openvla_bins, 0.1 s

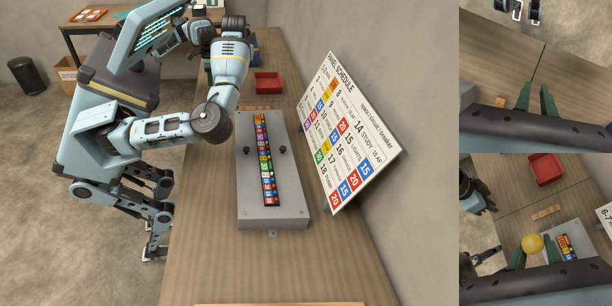R 33 -303 987, 9 34 94, 98 11 -14, 33. L -90 -331 1231, 2 73 68, -13 -67 73, 20. Base. Camera 1565, -2 -73 -68

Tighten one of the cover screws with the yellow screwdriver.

128 128 131 128 127 127 52 128 128 128 128 128 128 45 128 128 128
